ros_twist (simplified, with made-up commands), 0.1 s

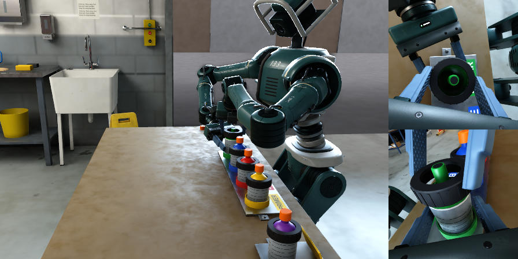R 263 54 47, -37 87 -34, 92 39 0, 65. L 261 60 110, -13 -49 -86, -97 26 0, 67. Base. Camera 507 1292 490, -8 -95 -29, -100 8 1

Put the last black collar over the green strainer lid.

right_twist: {linear: {x: 0.000, y: 0.000, z: -0.003}, angular: {x: 0.00, y: 0.00, z: 0.00}}
right_gripper: {position: 0.030}
left_twist: {linear: {x: 0.000, y: 0.000, z: 0.000}, angular: {x: 0.00, y: 0.00, z: 0.00}}
left_gripper: {position: 0.057}
cmd_vel: {linear: {x: 0.000, y: 0.000}, angular: {z: 0.00}}
